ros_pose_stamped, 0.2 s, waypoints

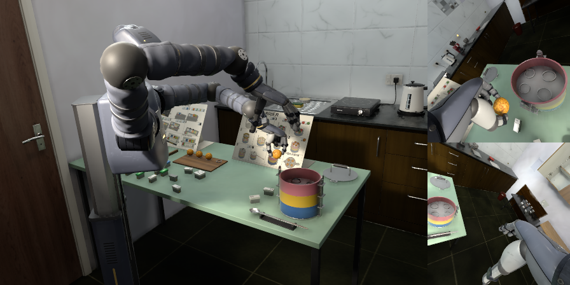R 463 -270 464, 0 0 -100, 100 0 0, 96, tips 15 -12 123, 21 106 124, 4 106 125, -13 107 122, -28 104 102. L 572 139 219, -1 0 -100, -99 -17 1, 21, tips 15 -21 124, 15 -72 125, 6 -44 69, -10 -41 61, -22 -40 55. Base. Camera 246 -1203 764, 5 94 -33, 100 -7 -7
right_pose: {position: {x: 0.4631, y: -0.2701, z: 0.4638}, orientation: {x: 0.707, y: 0.707, z: 0.000, w: 0.000}}
right_gripper: {position: 0.0960}
right_thumb: {thumb_x: 0.0150, thumb_y: -0.0120, thumb_z: 0.1231}
right_index: {index_x: 0.0211, index_y: 0.1057, index_z: 0.1242}
right_middle: {middle_x: 0.0040, middle_y: 0.1063, middle_z: 0.1253}
right_ring: {ring_x: -0.0125, ring_y: 0.1067, ring_z: 0.1216}
right_little: {little_x: -0.0281, little_y: 0.1044, little_z: 0.1022}
left_pose: {position: {x: 0.5724, y: 0.1388, z: 0.2190}, orientation: {x: 0.766, y: -0.643, z: -0.005, w: 0.002}}
left_gripper: {position: 0.0213}
left_thumb: {thumb_x: 0.0150, thumb_y: -0.0213, thumb_z: 0.1243}
left_index: {index_x: 0.0147, index_y: -0.0716, index_z: 0.1251}
left_middle: {middle_x: 0.0064, middle_y: -0.0436, middle_z: 0.0689}
left_ring: {ring_x: -0.0103, ring_y: -0.0411, ring_z: 0.0609}
left_little: {little_x: -0.0216, little_y: -0.0405, little_z: 0.0551}
base: {forward: 0.0000, left: 0.0000, turn_left: 0.000}

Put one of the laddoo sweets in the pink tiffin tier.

right_pose: {position: {x: 0.4628, y: -0.2700, z: 0.4640}, orientation: {x: 0.707, y: 0.707, z: 0.000, w: 0.000}}
left_pose: {position: {x: 0.5962, y: 0.0893, z: 0.2167}, orientation: {x: 0.752, y: -0.660, z: -0.002, w: 0.001}}
left_gripper: {position: 0.0064}
left_thumb: {thumb_x: 0.0151, thumb_y: -0.0261, thumb_z: 0.1235}
left_index: {index_x: 0.0152, index_y: -0.0668, index_z: 0.1243}
left_middle: {middle_x: 0.0064, middle_y: -0.0437, middle_z: 0.0684}
left_ring: {ring_x: -0.0105, ring_y: -0.0413, ring_z: 0.0608}
left_little: {little_x: -0.0212, little_y: -0.0405, little_z: 0.0550}
